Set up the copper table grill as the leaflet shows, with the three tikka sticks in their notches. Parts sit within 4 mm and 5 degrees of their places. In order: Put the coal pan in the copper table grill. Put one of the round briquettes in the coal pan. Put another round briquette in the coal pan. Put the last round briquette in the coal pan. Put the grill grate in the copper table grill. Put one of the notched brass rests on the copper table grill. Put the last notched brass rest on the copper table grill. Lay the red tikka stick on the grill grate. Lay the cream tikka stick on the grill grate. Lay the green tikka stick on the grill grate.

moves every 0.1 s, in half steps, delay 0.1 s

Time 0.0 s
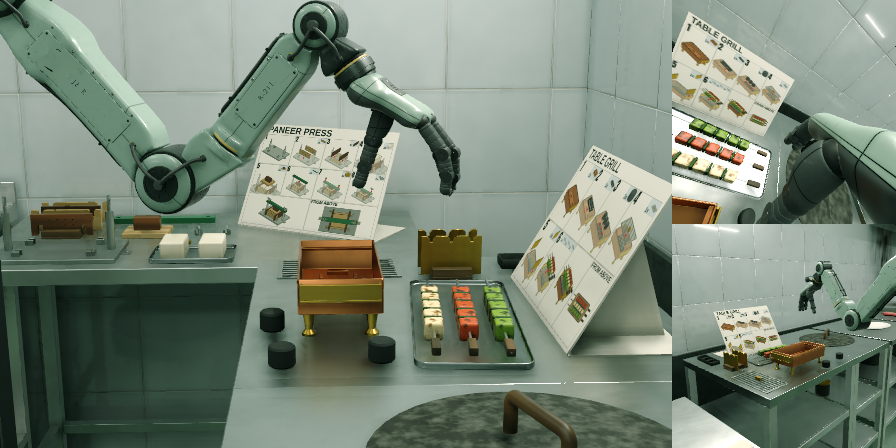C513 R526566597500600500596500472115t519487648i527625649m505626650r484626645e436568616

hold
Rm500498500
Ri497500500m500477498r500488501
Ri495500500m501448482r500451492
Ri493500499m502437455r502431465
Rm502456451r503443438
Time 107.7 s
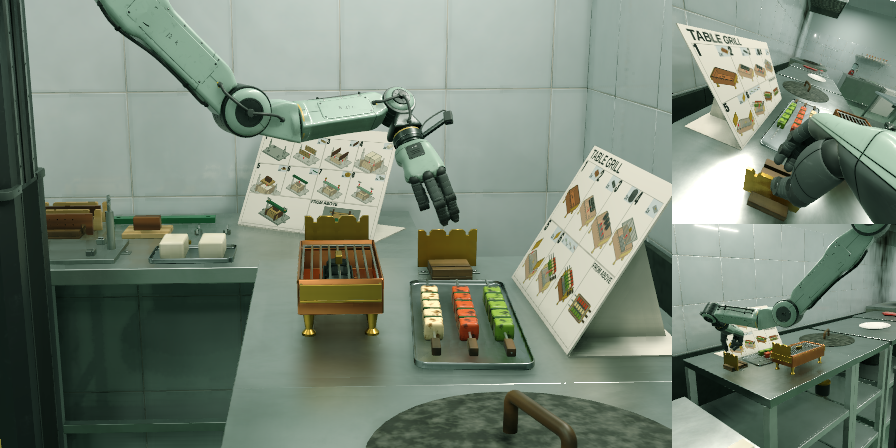C513 R556605711534594494500494400018t519537649i531575650m508575650r487548580e454552711

R499536499499498501500
R499540499
R500536500
R500526500
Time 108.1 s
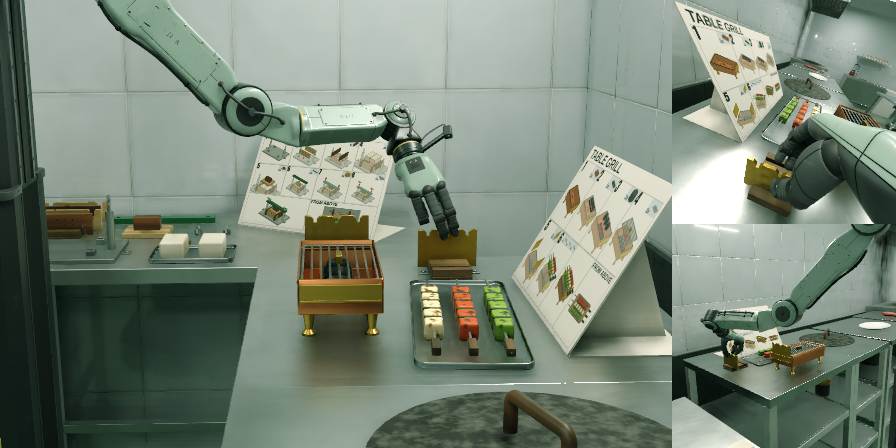C513 R556613711534594493501493400024t519534649i531577650m508578650r487548580e454551711

R500514500
hold
hold
R497500503t500502500i500498500m500498500
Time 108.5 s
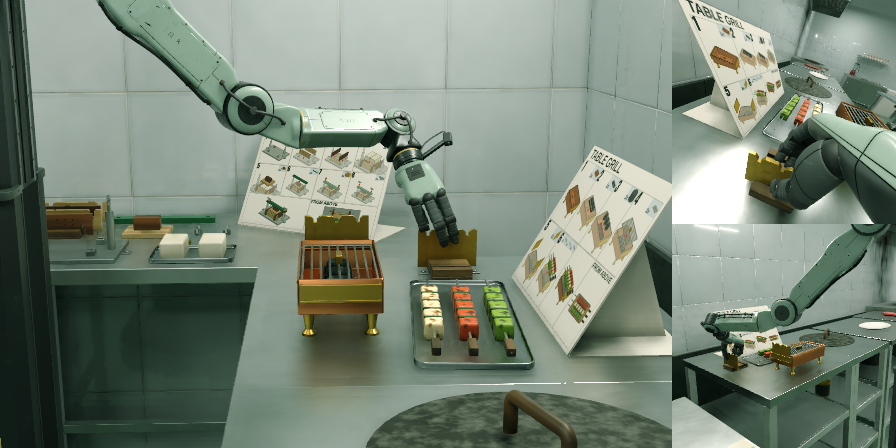C513 R556616711534594493501493400024t519534649i531577650m508578650r487548580e455551711

R497502503501502499500t500505500i500495500m500495500
R499502504t500505500i500495500
Rt500504500i500494500m500495500
Rt500504500i500495500m500495500
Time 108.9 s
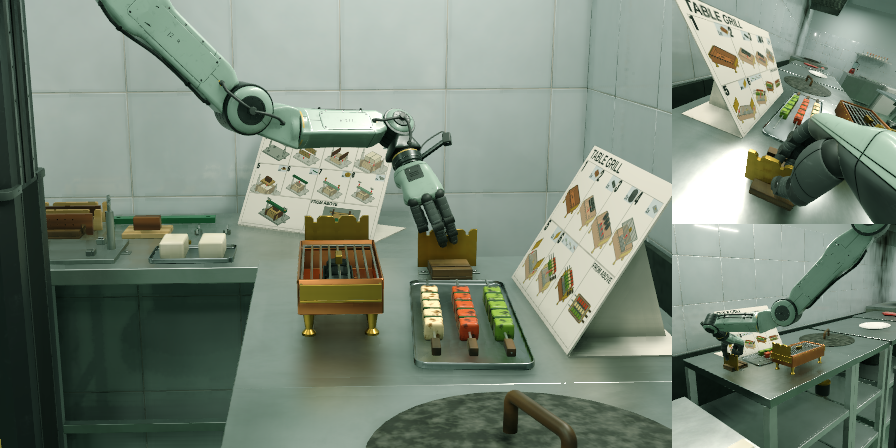C513 R556616711534594494500494400015t519539649i531573650m508573650r487548580e455551711

Rt500504500i500494500m500495500
Rt500504500i500494500m500495500
Rt500504500i500494500m500495500
Rt500502500i500497500m500495500
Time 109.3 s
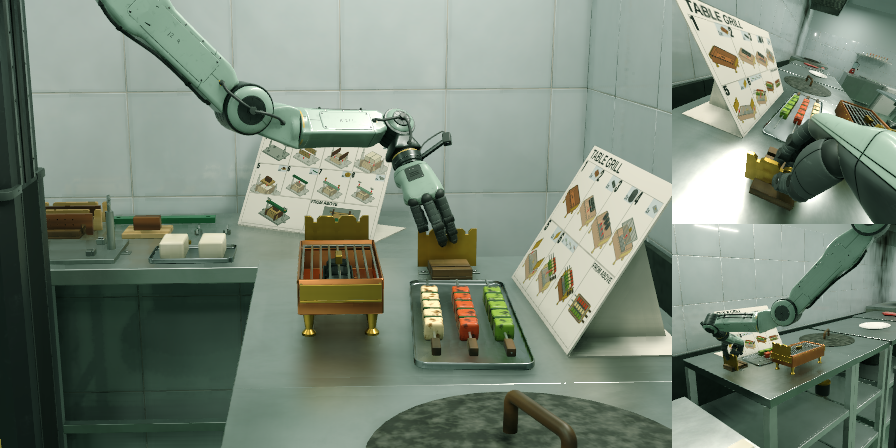C513 R556616711534594494500493400004t520543649i531566651m508567650r487548580e455551711

Rt500504499i499497499m500499499
Rt501511496i498495497m500497497r500501497
R500500500t502517494i498492496m499494496r500500496
R500490500t502518493i498491496m499492496
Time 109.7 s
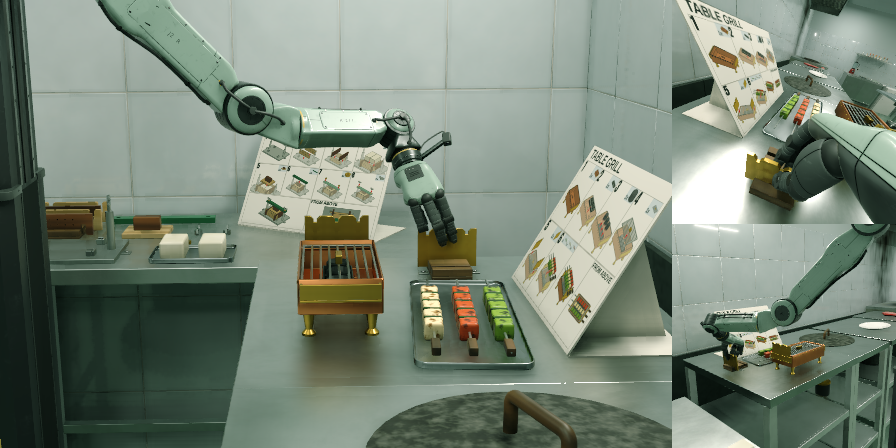C513 R556616711534594494500493400002t519544648i531565650m508566649r486549578e455551711

R499476499t502517494r500500497
R500464500r500500497
R500458500r500500497
R500462500r500501497
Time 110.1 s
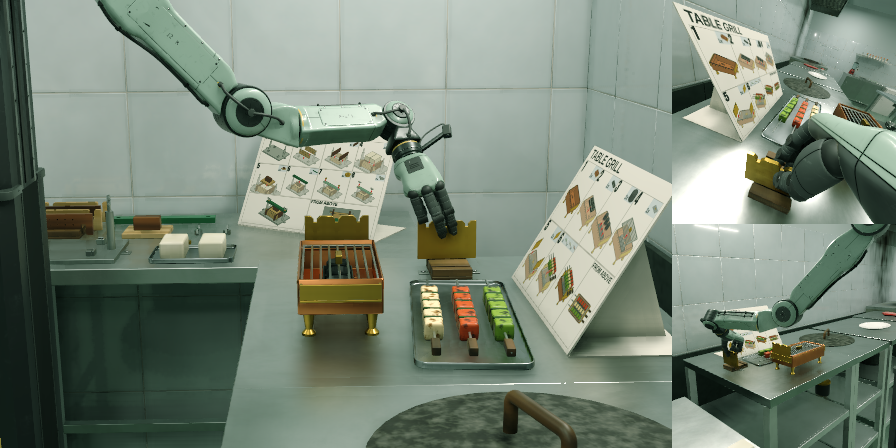C513 R556611711534594494500494400001t519545648i531565650m508566649r487549574e454552711

R500474500r500501497
R500486500
Rr500501497
hold
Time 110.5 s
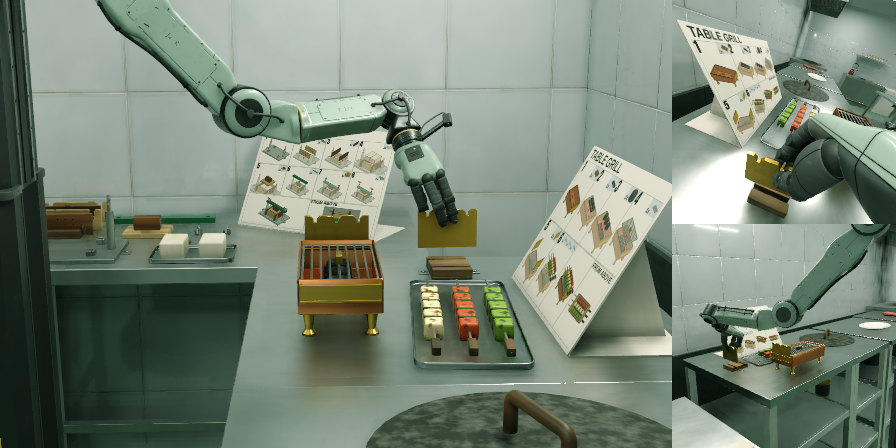C513 R556606711534594494500494400001t519545648i531565650m508566649r487550570e454552711

hold
R497484489r500502499
R494470475
R487466448
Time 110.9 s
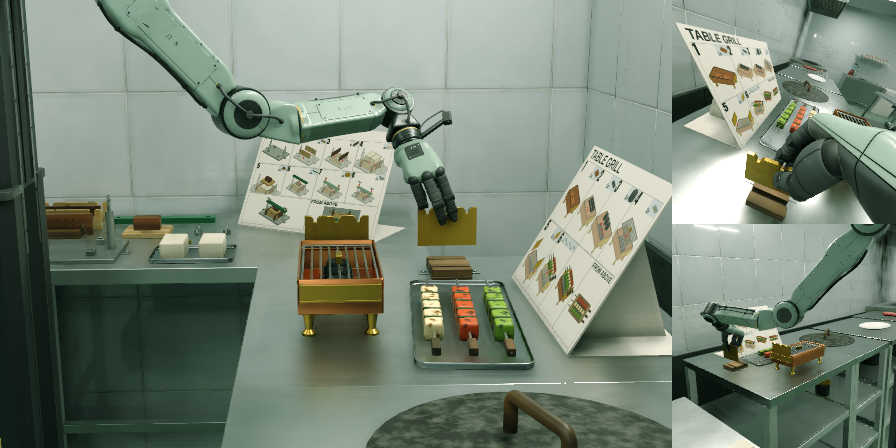C513 R556604710534594494500493400001t519545648i531565650m508566649r486552568e453553710

R480468421
R476470405
R475474401
R473476400500502500500
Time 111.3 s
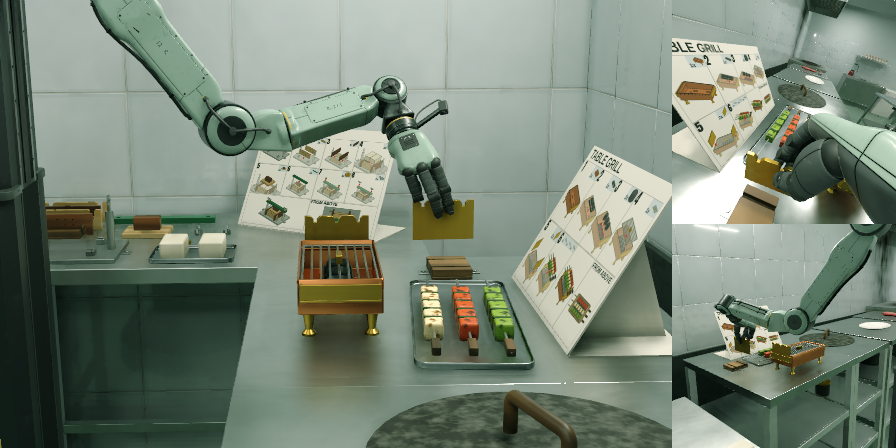C513 R551597692534594494500494400001t519545648i531565650m508566649r486552568e447559702

R472476401
R468476402500500500500
R465478402
R462480402500502500500
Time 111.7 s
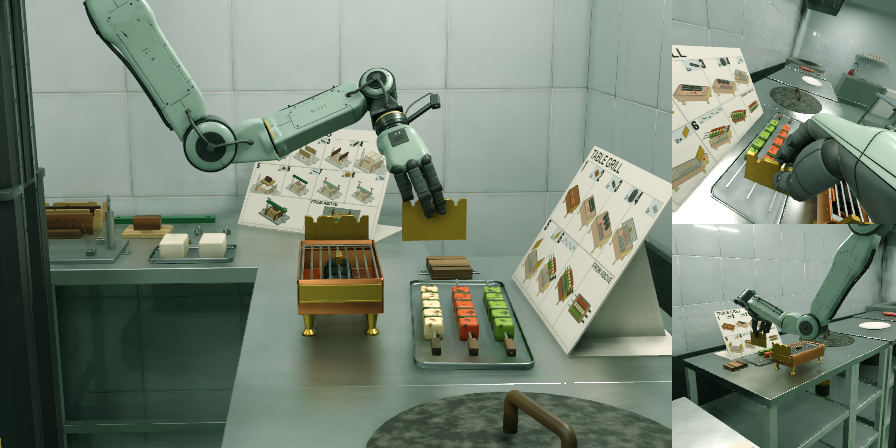C513 R544592670534594495500495400001t519545648i531565650m508566649r486552568e440565692

R459480402
R456482405500502500500
R452486407
R446488409500502500500
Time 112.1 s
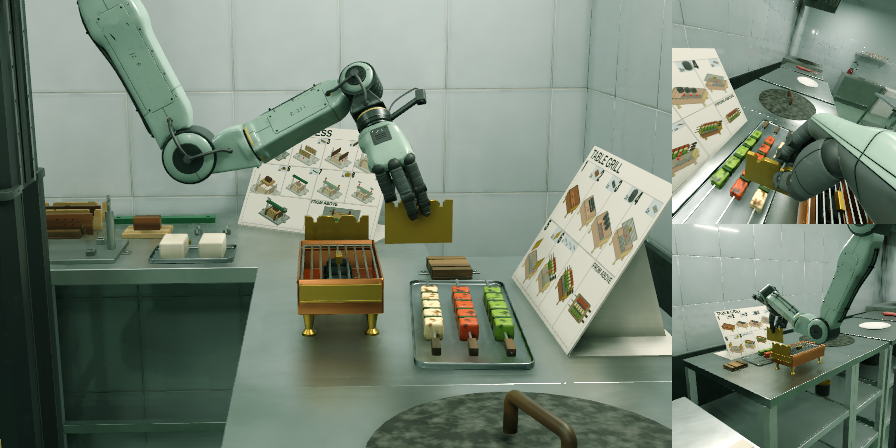C513 R535589649534594496499496400001t519545648i531565650m508566649r486552568e433569684

R441490412
R435492415500502500500
R432496418
R432498421
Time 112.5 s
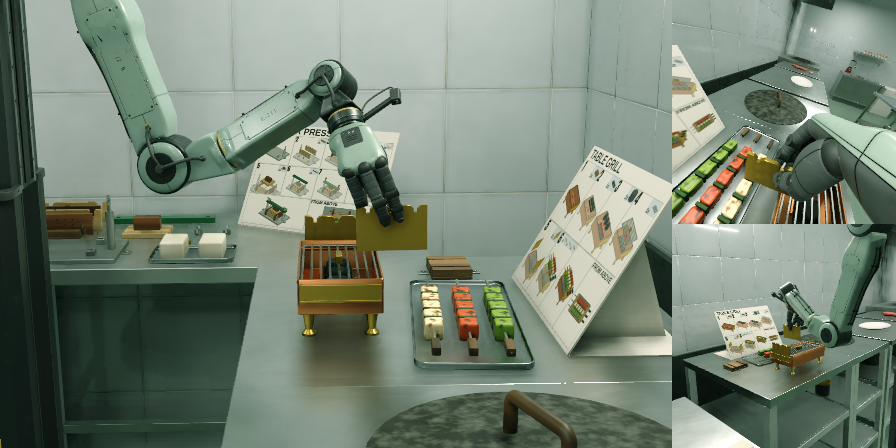C513 R521587630534594496498497400001t519545648i531565650m508566649r486552568e423573678

R431498422500502500500
R434500428
R442504436
R459510453
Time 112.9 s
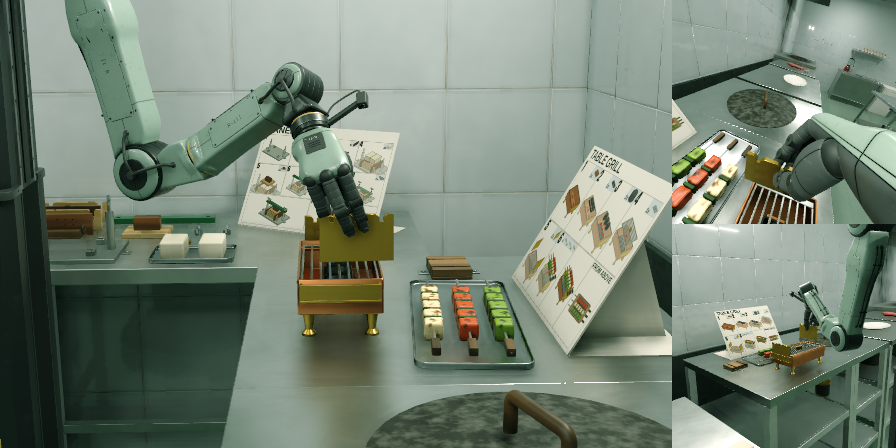C513 R506587613534594497498497400001t519545648i531565650m508566649r486552568e414575675

R476516473
R490512490
hold
hold
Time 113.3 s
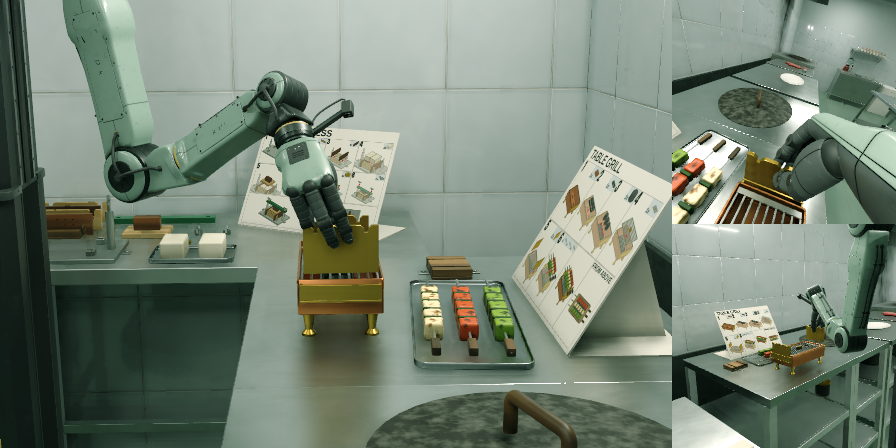C513 R501590608534594496497497400001t519545648i531565650m508566649r486552568e409576675

hold
R500498500501500501500
R499502499
R499512499
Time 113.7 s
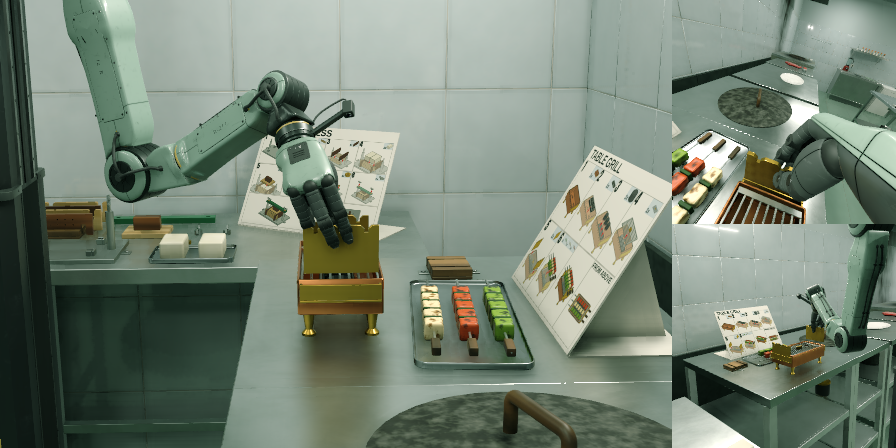C513 R501590608534594497497498400001t519545648i531565650m508566649r486552568e409576674

R497516500500502500500
R497514500
R497508503
R499504504
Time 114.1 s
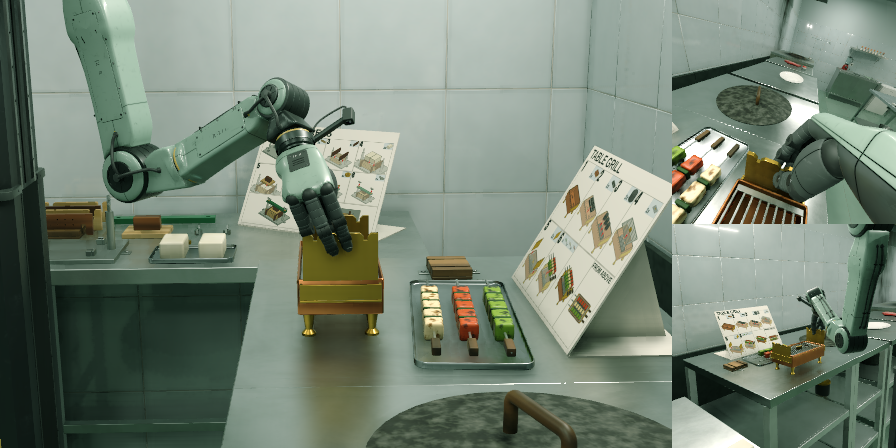C513 R501593608533594497496498400001t519545648i531565650m508566649r486552568e408576675

R500504506
R500508503
R500514500
R500518500
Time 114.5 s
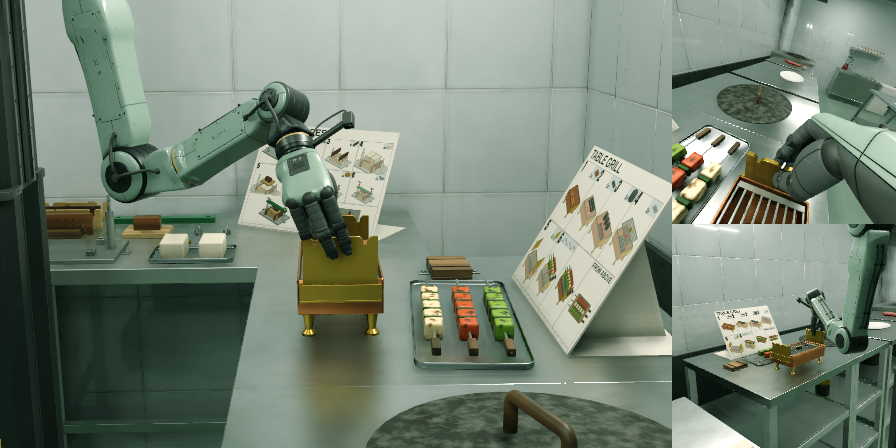C513 R501595609533594496496498400001t519545648i531564650m508566649r486552568e407577675

R499522501
R499522499
R499516499
R499510501
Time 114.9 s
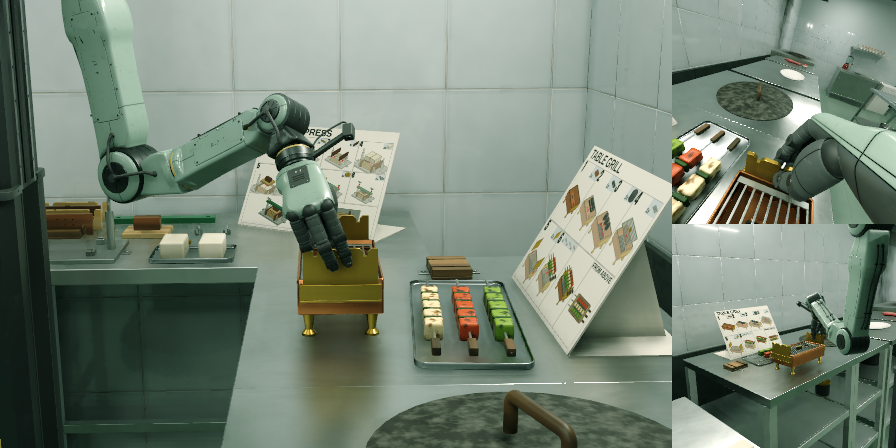C513 R501600609533594497496498400001t519545648i531564650m508566649r486552568e406577676

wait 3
R500500500t501508497i499495498m500496498
Rt501500500i500499500m500499500
Rt500499500i500501500m500501500
hold
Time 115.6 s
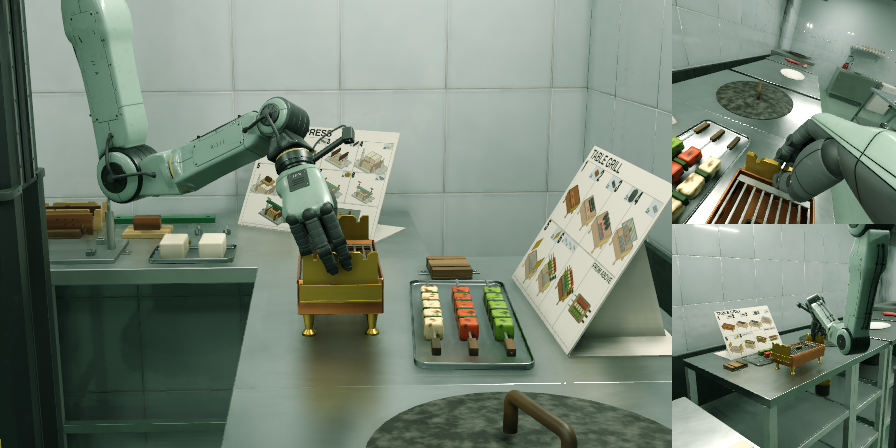C513 R501601609534594496496498400004t519543648i531565650m508567650r486552568e405577676

Rt500500499i500501500m500501500
Rt500499500i500501500m500501500
Rt500495500i500506500m500506500r500500501
Rt500493501i500508500m500507500r500498505
Rt500495500r500499506
Rt500499500r500499506
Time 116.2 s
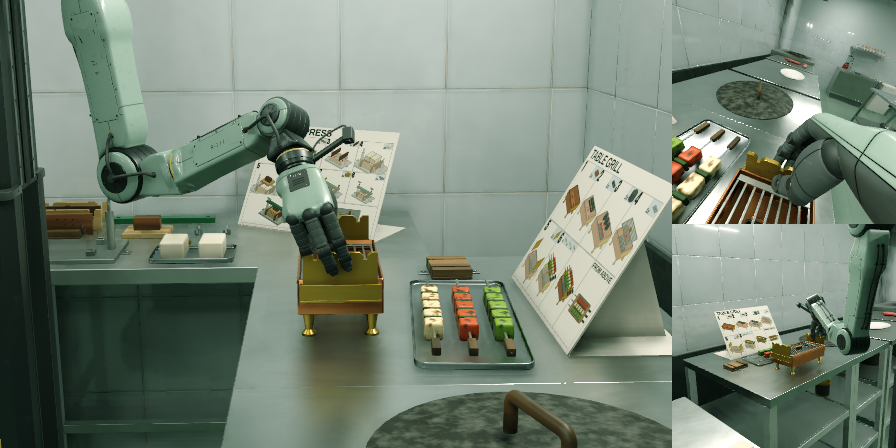C513 R501601609534594497496498400014t519539648i531571650m508572650r486551569e405577676

Ri499501500r500499506
Rr500498505
Rr500498504
hold
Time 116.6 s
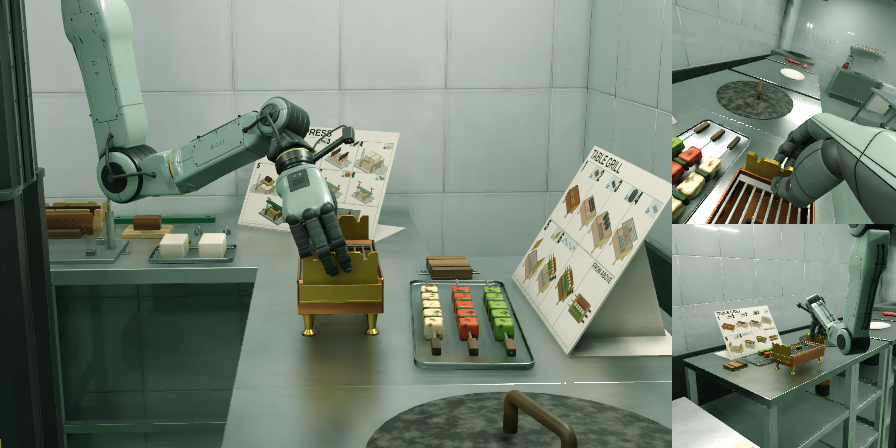C513 R501601609533594497496498400018t519538648i531574650m508575650r487549578e405577676

hold
R503482506500498500500
R507462513497496500500
R517440528489494500500
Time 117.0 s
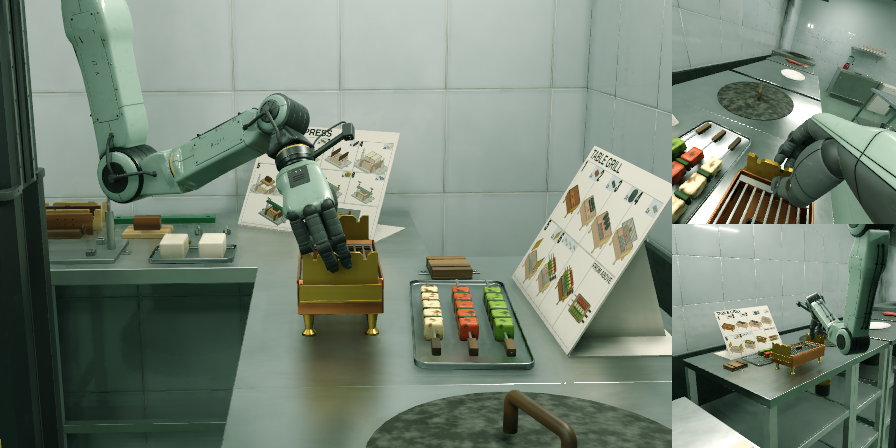C513 R502598610534594496497497400018t519538648i530574650m508575650r487548580e406577676

R525428542484490501500
R535434547484482501500
R541448544487476501500
R542468537492472503500
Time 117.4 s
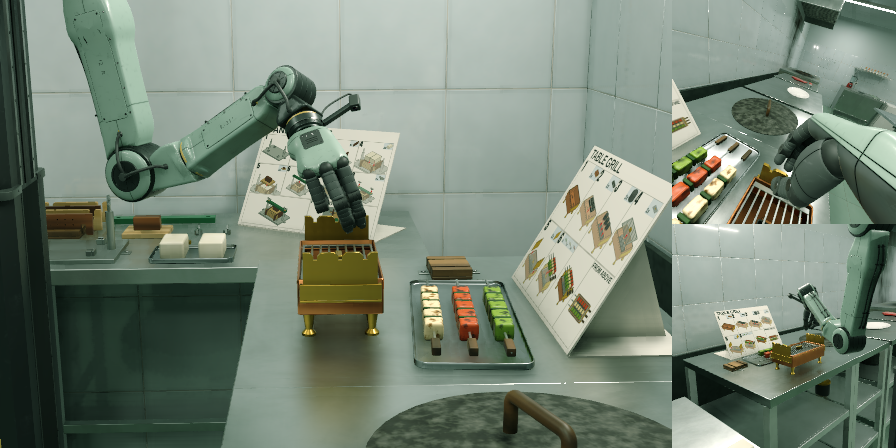C513 R508584618534594490508486401018t519538648i530574650m508575650r487548580e409576677

R544484527493468504500
R545498520494466506500
R544506516497464506500
R542514511499462507500
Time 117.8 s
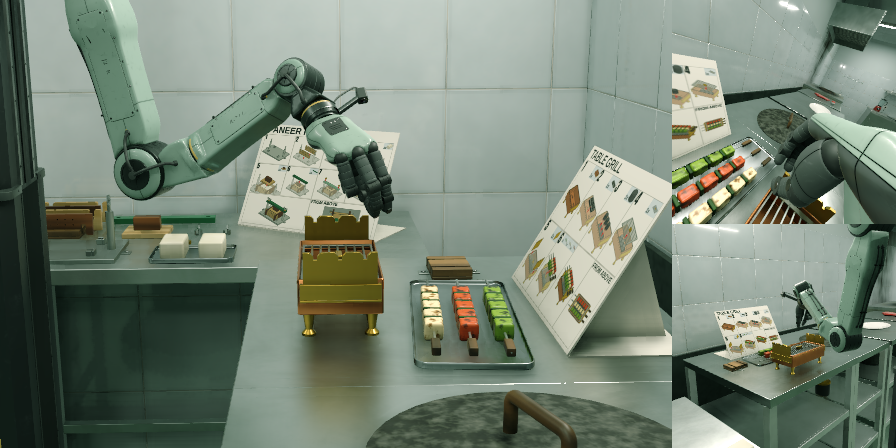C513 R517581624532595492532482407018t519538648i530574650m508575650r487548580e413576677

R542518509499462507500
R542524506499464507500
R541528504499466507500
R540530503499464507500
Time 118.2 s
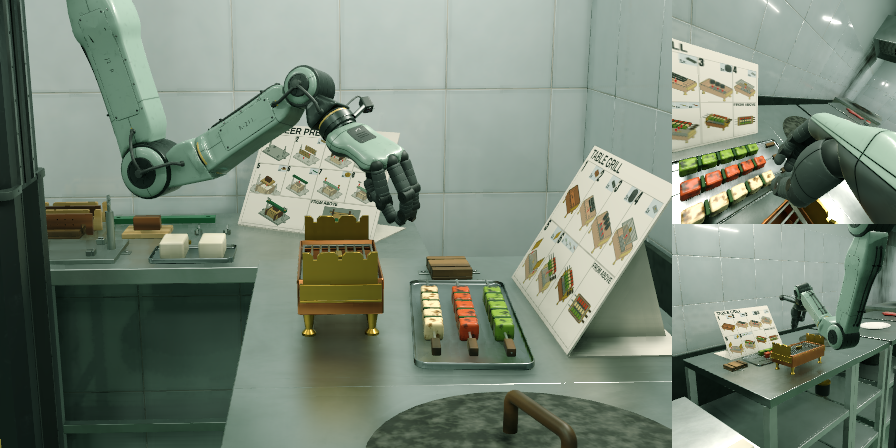C513 R527586626526596499558484420018t519538648i530574650m508575650r487548580e417574674

R538534501499464507500
R540534500497466508500
R540536500497466508500
R538536501497466508500
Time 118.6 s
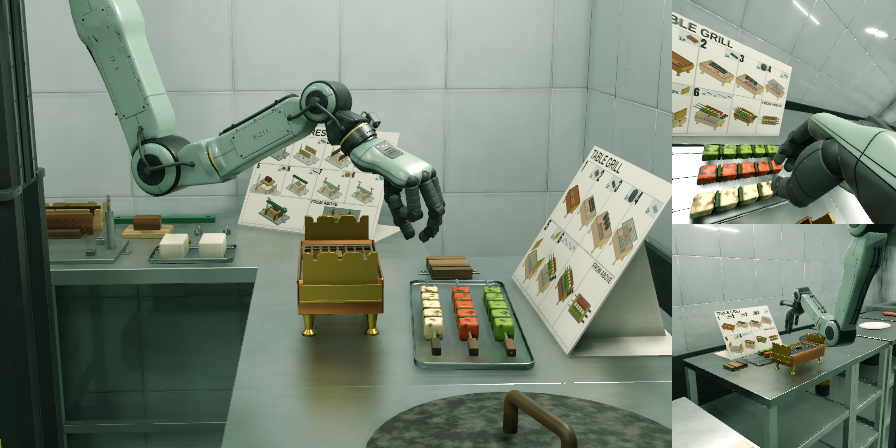C513 R535593627519598504578487439018t519538648i530574650m508575650r487548580e423572670

R538536501496466507500
R538534501496466507500
R540534500496466507500
R538536501496466507500
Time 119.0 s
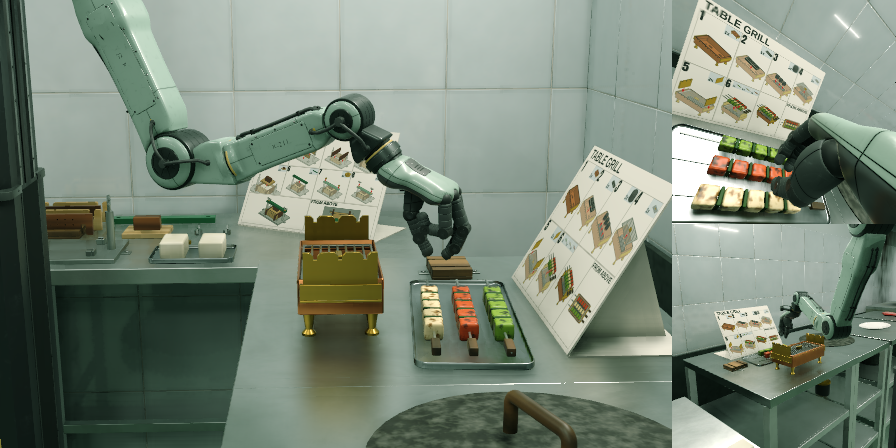C513 R544601627511599504592492462018t519538648i530574650m508575650r487548580e430569666

R538536501493466507500
R537536503492468506500
R531534503493472504500
R521534501497480503500
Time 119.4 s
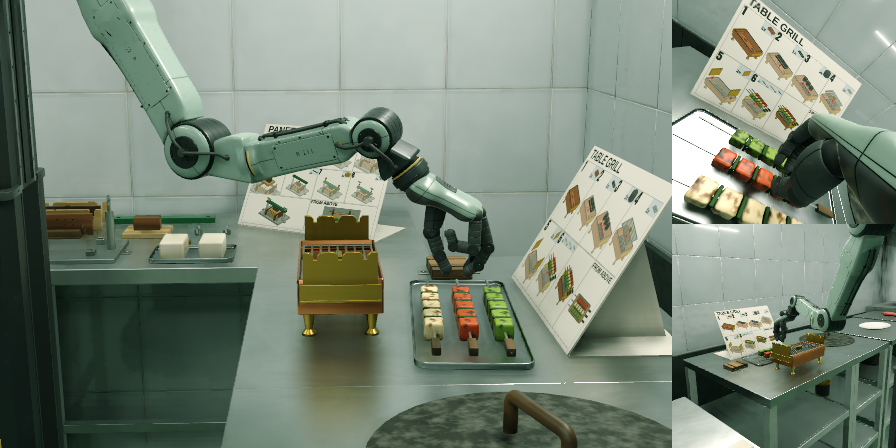C513 R552609628504600501599496486018t519538648i530574650m508575650r487548580e440563661

R514530500499488501500
R506518500
hold
hold
